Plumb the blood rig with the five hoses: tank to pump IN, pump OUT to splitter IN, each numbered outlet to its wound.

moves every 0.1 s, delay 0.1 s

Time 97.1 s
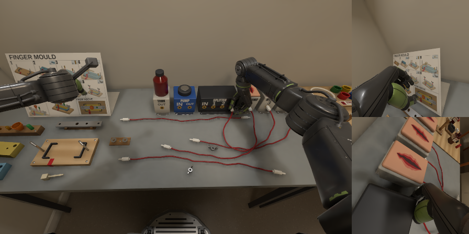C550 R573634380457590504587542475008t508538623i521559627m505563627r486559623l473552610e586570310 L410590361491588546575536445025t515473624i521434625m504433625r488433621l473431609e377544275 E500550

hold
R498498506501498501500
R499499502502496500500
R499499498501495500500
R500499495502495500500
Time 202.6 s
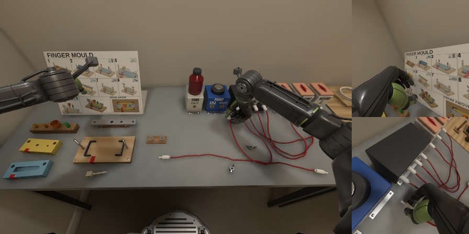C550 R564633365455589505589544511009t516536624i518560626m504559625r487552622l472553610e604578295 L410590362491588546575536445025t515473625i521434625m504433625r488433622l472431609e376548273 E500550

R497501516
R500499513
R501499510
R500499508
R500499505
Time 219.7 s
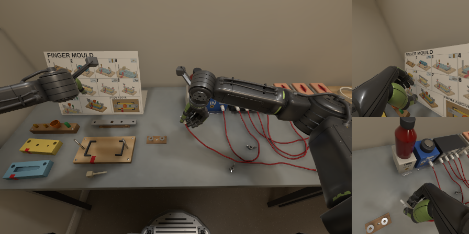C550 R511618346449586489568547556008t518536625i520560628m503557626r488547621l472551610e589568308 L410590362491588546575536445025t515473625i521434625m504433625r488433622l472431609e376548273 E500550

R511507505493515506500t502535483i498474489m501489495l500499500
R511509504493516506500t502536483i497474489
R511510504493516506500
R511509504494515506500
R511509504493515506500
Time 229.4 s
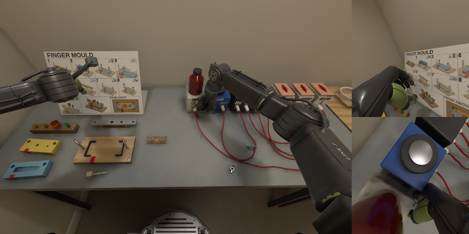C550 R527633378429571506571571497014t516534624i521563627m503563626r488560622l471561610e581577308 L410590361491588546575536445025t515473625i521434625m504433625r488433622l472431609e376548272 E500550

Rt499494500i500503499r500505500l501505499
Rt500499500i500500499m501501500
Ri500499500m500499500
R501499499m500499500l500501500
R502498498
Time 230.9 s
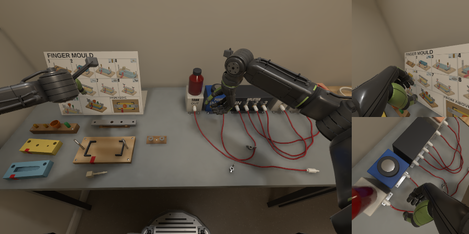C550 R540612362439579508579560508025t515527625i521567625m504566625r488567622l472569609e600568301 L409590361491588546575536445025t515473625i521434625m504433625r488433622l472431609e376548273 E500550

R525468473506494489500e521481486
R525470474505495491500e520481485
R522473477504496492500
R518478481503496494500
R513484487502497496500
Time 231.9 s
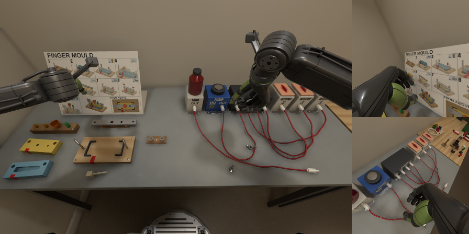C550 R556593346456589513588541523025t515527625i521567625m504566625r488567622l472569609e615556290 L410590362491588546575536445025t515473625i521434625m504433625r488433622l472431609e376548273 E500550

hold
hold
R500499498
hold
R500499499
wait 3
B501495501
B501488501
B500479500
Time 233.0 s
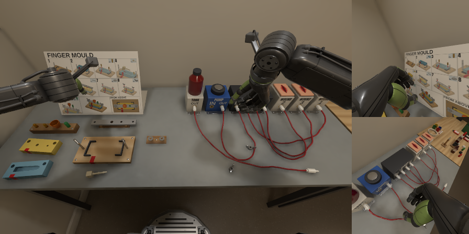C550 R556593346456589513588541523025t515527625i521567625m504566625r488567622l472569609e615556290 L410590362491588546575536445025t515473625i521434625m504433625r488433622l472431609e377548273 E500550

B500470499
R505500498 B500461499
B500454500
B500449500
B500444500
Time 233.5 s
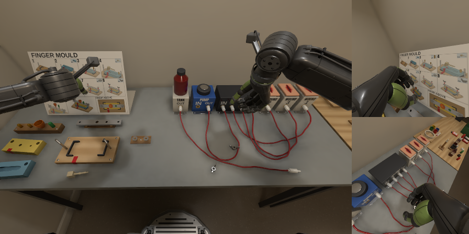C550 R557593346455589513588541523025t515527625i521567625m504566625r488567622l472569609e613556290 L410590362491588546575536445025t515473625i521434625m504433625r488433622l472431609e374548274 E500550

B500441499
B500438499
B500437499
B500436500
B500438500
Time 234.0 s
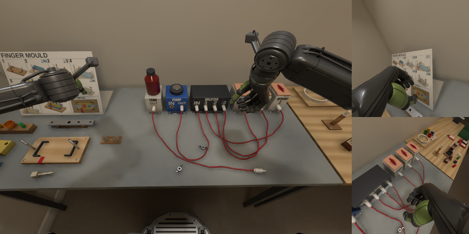C550 R556593346456589513588541523025t515527625i521567625m504567625r488567622l472569609e611556290 L410590362491588546575536445025t515473625i521434625m504433625r488433622l472431609e373548273 E500550

B500440500
B500443499
B500448499
B500455500
B500461500
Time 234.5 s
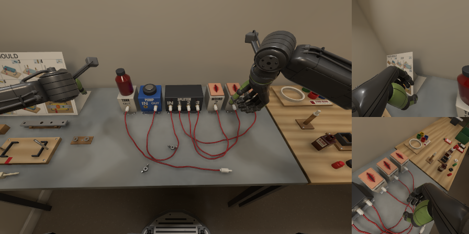C550 R556593346455589513588541523025t515527625i521567625m504567625r488567622l472569609e611556290 L409590362490588546575537445025t515473625i521434625m504433625r488433622l472431609e373548273 E500550

B500468500
B500476500
B500484500
hold
hold
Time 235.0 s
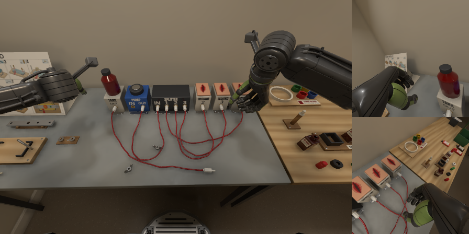C550 R555593346455589513588541523025t515527625i521567625m504567625r488567622l472569609e613556290 L409590362490588546575537445025t515473625i521434625m504433625r488433622l472431609e375548273 E500550

hold
hold
hold
hold
R504499499501500499500 L506499497500501500500
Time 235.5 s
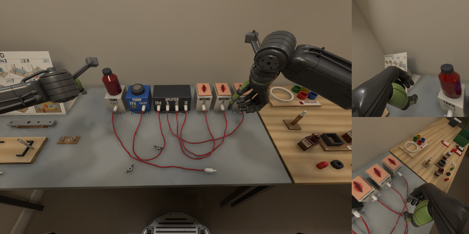C550 R556593346456589513588541523025t515527625i521567625m504567625r488567622l472569609e615556290 L410590362491588546575536445025t515473625i521434625m504433625r488433622l472431609e377548273 E500550

R504499500501499498500 L510501494499502500500
R506498502502498496500 L519503489498504500500
R509498503504497495500 L529505485497506501500
R513498504505496493500 L539507482496508501500
R515498504505496492500 L545508479495509501500e512497519
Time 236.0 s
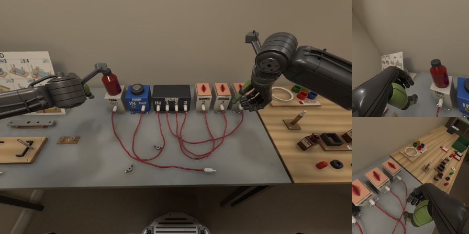C550 R560593348461591515590534528025t515527625i521567625m504566625r488567622l472569609e616556289 L420592357493590543570535438025t515473625i521434625m504433625r488433622l472431609e378548275 E500550

R515498505505496492500 L547508477495510501500e514496521
R515498505505496492500 L546508478495510500500e516498522
R514498504505496492500 L545509478495510500500e519500524
R514498504505495492500 L545508478495510501500e521500526
R514498505506495492500 L546508478495510501500e526500528
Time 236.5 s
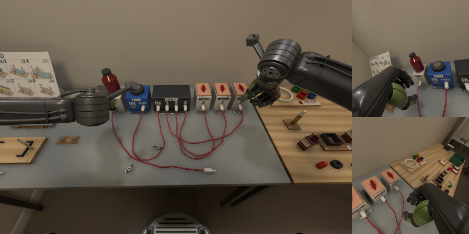C550 R568593351474594521591517538025t515527625i521567625m504566625r488567622l472569609e617555287 L445598345500593536557530423025t515473625i521434625m504433625r488433622l472431609e385548287 E500550

R514498505506496492500 L546509478495510500500e528502527
R514498504505496492500 L546508478495510500500e533504527
R514497504505496492500 L545508478495509501500e537503528
R514498504505496492500 L545508478495510501500e538503525
R514499504505496492500 L546509478495510500500e539505523
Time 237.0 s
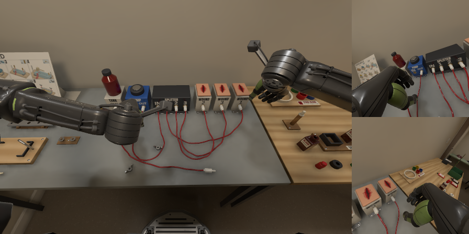C550 R577592355487595529589498546025t515527625i521567625m504567625r488567622l472569609e620555283 L471604333504596526541523412025t515473625i521434625m504433625r488433622l472431609e402550302 E500550

R514499504505496492500 L545509478495510500500e542500520
R513496505506496492500 L545507479496510500500e547492517
R513499504505496492500 L545510478495510501500e548497514
R513497504506496492500 L546507478495510500500e549492510
R513497504506496492500 L545507478495510500500e547493507
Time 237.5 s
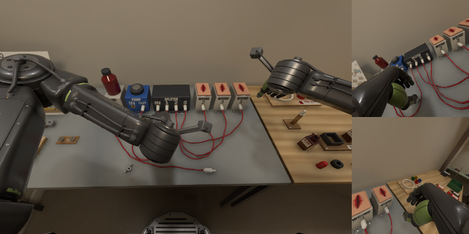C550 R585591358499593537583480552025t515527625i521567625m504567625r488567622l472569609e623555278 L497608321507598516523514404025t515473625i521434625m504433625r488433622l472431609e426548313 E500550

R513498504505496492500 L544509478495509500500e544502505
R511499504504496493500 L544510479495510500500e542510502
R509499503504496494500 L543511480496510500500e536520501
R506499502503497496500 L539515481496510500500e530538498
R504498501502499497500 L535520482496509500500e523549496
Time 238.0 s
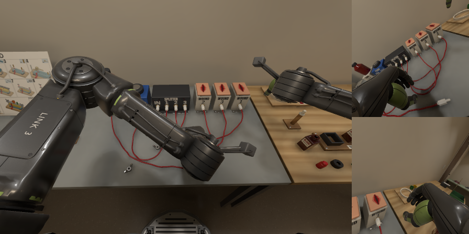C550 R592591361508589545576465556025t515527625i521567625m504566625r488567622l472569609e625555274 L522614309508599506505506400025t515473625i521434625m504433625r488433622l472431609e450550316 E500550

L526524487496508500500e517548492
L518525490497506500500e510543491
L511518494499504499500e505529493
L506511496500502499500e503518495
L502505497e501510497
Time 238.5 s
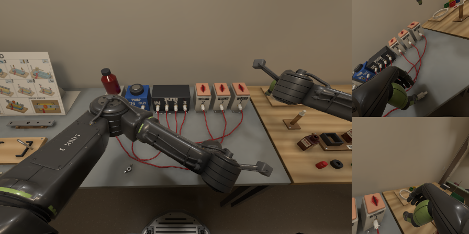C550 R593591361509588546575464556025t515527625i521567625m504566625r488567622l472569609e626556273 L534626304508600500493500400025t515473625i521434625m504433625r488433622l472431609e459575312 E500550

L499501498500500500500
hold
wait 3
R498498498 L498498499
L497499499
R498498498
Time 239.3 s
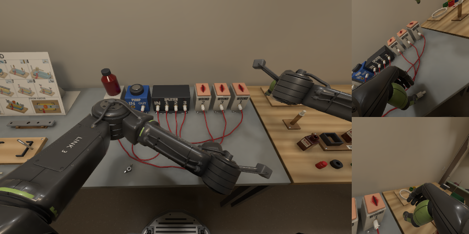C550 R593591361509588546575464556025t515527625i521567625m504566625r488567622l472569609e626556273 L534627303508600500493500400025t515473625i521434625m504433625r488433622l472431609e459576311 E500550

R498498499
hold
hold
L498503499
L497508499e497512497
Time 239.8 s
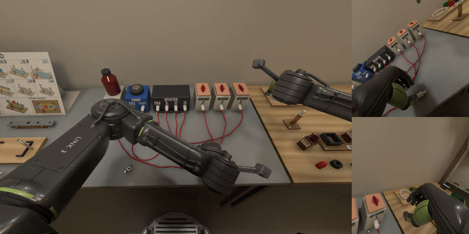C550 R592591361509588546575464556025t515527625i521567625m504566625r488567622l472569609e626556273 L533627303508600500493500400025t515473625i521434625m504433625r488433622l472431609e458576312 E500550

L496516499e495523493
L496521499500499500500e494527491
L497522499e494527489
L498519499e494525489
L498513499e496518491
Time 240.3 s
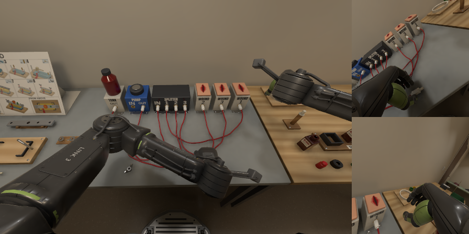C550 R592591361509588546575464555025t515527625i521567625m504566625r488567622l472569609e626556273 L532638303507600499494500400025t515473625i521434625m504433625r488433622l472431609e455587308 E500550

L499507499e497512494
L499502499
hold
hold
L499501499500502500500t500494500i500503501m500504501r500505500l500506500e498503499
L498503499500503500500e495506497
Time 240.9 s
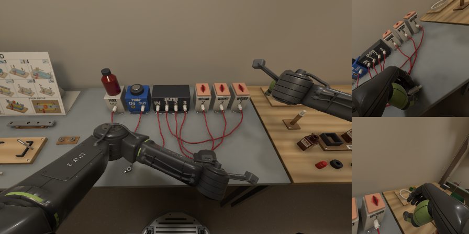C550 R592591361509588546575464555025t515527625i521567625m504566625r488567622l472569609e626556273 L532641303507600500494500400024t515473625i521434625m504433625r488433622l472431609e454593305 E500550

L498504499500502499500i500504500m500505500r500505500l501506500e496506497
L499505499500501499500t500495500i500507500m500506500r500505500l501506500
L500505498t500495500i500507500r500505500l500506500
Lt500497500i500506500r500505500l500506500
Lt501492497i499505498m500500499r500505500l500503500
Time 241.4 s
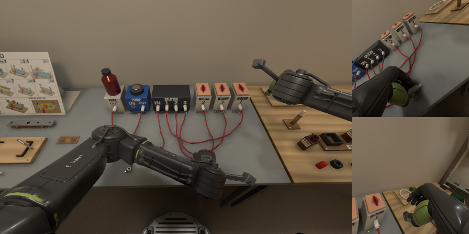C550 R592591361509588546575464556025t515527625i521567625m504566625r488567622l472569609e626556273 L532642304508600500491501400012t515467625i521440626m504439625r488441622l472441609e453595304 E500550

L499505496t502479492i499511495m500504498
Lt504467484i499517492m500507496
Lt505465482i499521491m500509496
hold
hold
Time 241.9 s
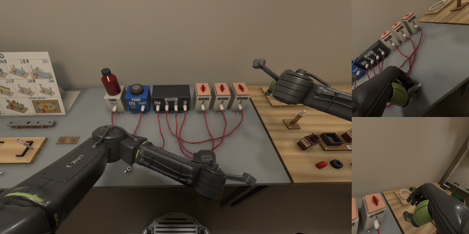C550 R593591361509588546575464555025t515527625i521567625m504566625r488567622l472569609e626556273 L532642304508600500491501400009t515463624i522440626m504439624r487445622l472444609e452595304 E500550

hold
hold
hold
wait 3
L499498498
L499491498e501502498
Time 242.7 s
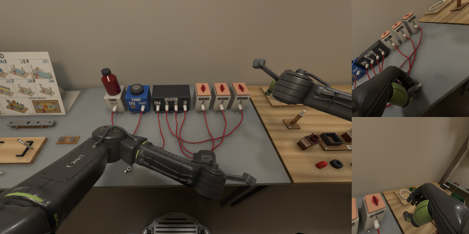C550 R592591361509588546575464555025t515527625i521567625m504566625r488567622l472569609e626556273 L532642304508600500491501400009t515463623i523440626m504439624r487444622l472444609e453595304 E500550

L499478502500500500500
L497467505501499499500t503473488i497518493m500509497r500502499l500501500
L493460512500497499500t503476490i497516494m500508498
L490459519499494499500e495481511
L486461527499493499500i498517494m501508497e490467517
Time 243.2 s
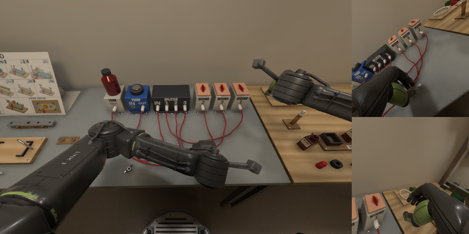C550 R592591361509588546575464556025t515527625i521567625m504566625r488567622l472569609e626556273 L530627308509600499495500400009t515463624i522439626m503439625r487444622l472444609e452592306 E500550

L483463531498492498500e484453520
L481463533498491498500e480447518
L480465533498491498500e478446513
L477468533498491498500e476455507
L474471533498491498500e476474501
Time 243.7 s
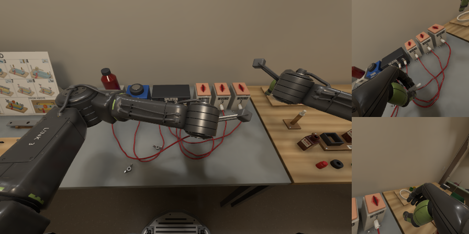C550 R592590361509588546575464555025t515527625i521567625m504566625r488567622l472569609e626556273 L519606327513599497512496401009t515463624i521439626m504439625r487445622l472445609e439563315 E500550

L470475533498491498500e474486498
L467480532498491498500e474489497
L463485529497490498500
L460488525497488498500
L456493522497486497500
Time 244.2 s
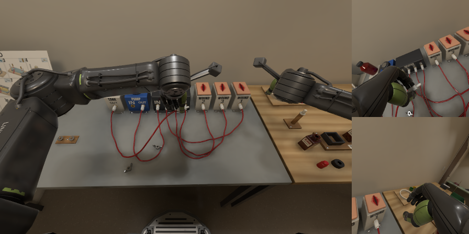C550 R593589361509588546575464555025t515527625i521567625m504566625r488567622l472569609e626556273 L503595343517598495529490405009t515463624i521439626m504439625r487445622l472445609e427557313 E500550

L453500520497484497500
L451502519496483497500
L451502518496483497500e471500487
L453503516496483497500
L455505514496483497500
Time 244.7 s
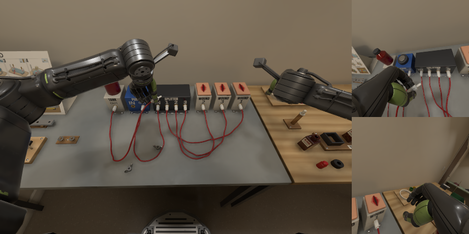C550 R593590361509588546575464556025t515527625i521567625m504566625r488567622l472569609e626556273 L478596354525597494555481419009t515463624i521439626m504439625r487445622l472445609e411559307 E500550

L461510510496483497500
L467513505496483497500
L474519499496483497500
L479522495496483497500
L482524493496483497500
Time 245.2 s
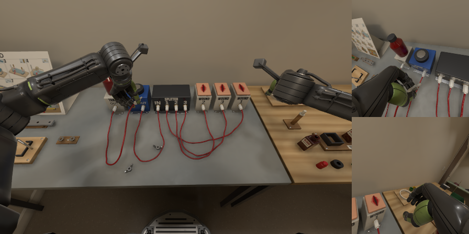C550 R593590361509588546575464556025t515527625i521567625m504566625r488567622l472569609e626556273 L460604357532595496577471443009t515463624i521439626m504439625r487445622l472445609e401563301 E500550

L483525493496483496500
L483525493496482496500
L483524492496483496500e493509492
L482525492496483497500
L483525492496483497500
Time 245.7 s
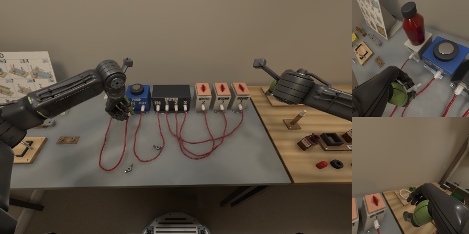C550 R593590361509588546575464555025t515527625i521567625m504566625r488567622l472569609e626556273 L451619354540592501588462473009t515463624i521439626m504439625r487445622l472445609e397570296 E500550

L485522493496485497500
L487518494496487497500
L491513495498491498500
L494508497499494499500
L497503498
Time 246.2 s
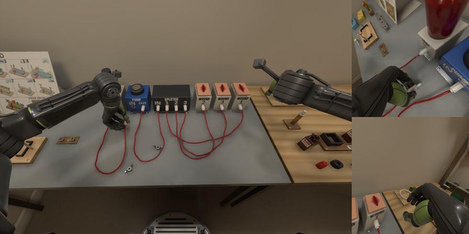C550 R593591361509588546575464556025t515527625i521567625m504566625r488567622l472569609e626556273 L444629351544590505590457497009t515463624i521439626m504439625r487445622l472445609e394575292 E500550

L499500499
L500499499500500500500
hold
L500499500
L500500505501501500500
L501502511501502500500
L503504521502504500500
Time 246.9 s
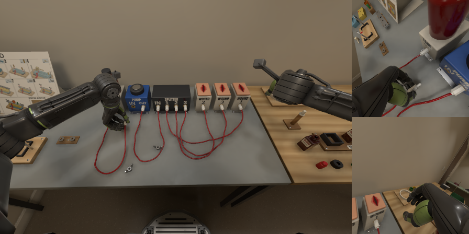C550 R593591361509588546575464555025t515527625i521567625m504566625r488567622l472569609e626556273 L444630353544590506590456498009t515463624i521439626m504439625r487445622l472445609e394576292 E500550

L505506529503505500500
L504506530502504500500t503474489i499519493m500508497r500502500
L502504527502503500500t503471486i499520492m500509496e517497514
L501501522t504467484i499522491m501510496
L500499517t504466483i500524490m501511495
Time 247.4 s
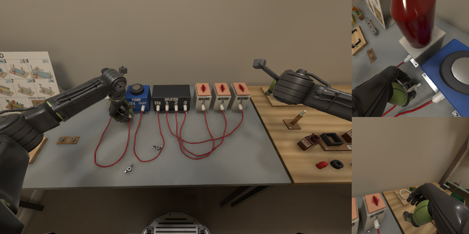C550 R593591361509588546575464556025t515527625i521567625m504566625r488567622l472569609e626556273 L446634368544590505589456490009t515463624i519439626m503439625r487446622l472445609e404576300 E500550

L499498512
L499498508
L499499505
L500499503
hold
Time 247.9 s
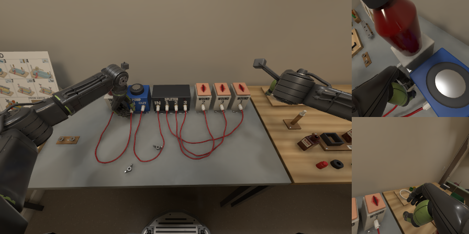C550 R593590361509588546575464555025t515527625i521567625m504566625r488567622l472569609e626556273 L446633373544590505589456490008t515462624i516439626m504440625r487447622l472445609e407575302 E500550

hold
hold
L499499502500499500500t506460477i503528488m501513495l500501500
L499499504499497500500t506458475i503529487m501513494
L500498506499496500500
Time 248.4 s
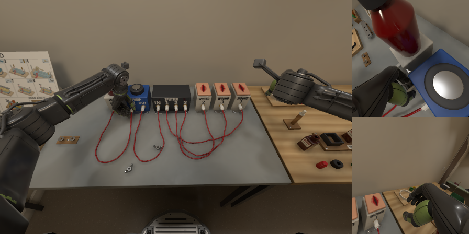C550 R593590361509588546575464555025t515527625i521567625m504566625r488567622l472569609e626556273 L446634374544590505590457491008t515462624i519438626m504440626r487446622l472445609e408575303 E500550

L501497508499497499500t507458474i499530486m501515493r500502499
L502496509499497499500
L501496508500496500500
L501496509500496500500
L501497511500497499500
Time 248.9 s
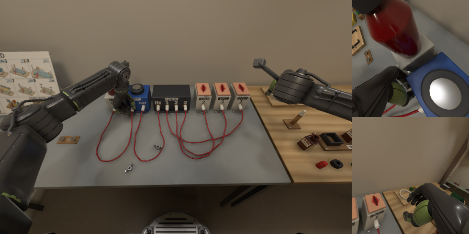C550 R593590361509588546575463555025t515527625i521567625m504566625r488567622l472569609e626556274 L446634377544590505590456499008t514462624i520439626m504439626r487445622l472445609e412575306 E500550

L501497513500497499500
L502496514501496499500
L502496515501496499500
L502496514501497500500t509458474r502509496l500501500
hold
